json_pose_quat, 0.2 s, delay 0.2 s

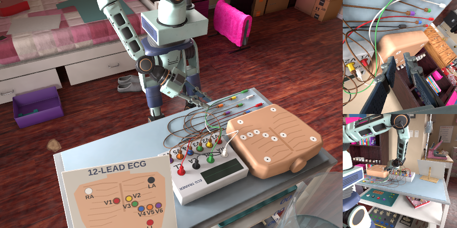R 483 -71 151, 49 70 -53, -64 70 33, 21. Base. Camera 1157 -542 860, -65 31 -69, 43 90 0
{"arm": {"position": [0.483, -0.071, 0.151], "rotation": [0.377, -0.241, 0.840, 0.307], "gripper": 0.021}, "base": [0.000, 0.000, 0.000]}

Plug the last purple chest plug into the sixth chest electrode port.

{"arm": {"position": [0.475, -0.049, 0.139], "rotation": [0.367, -0.387, 0.788, 0.308]}}
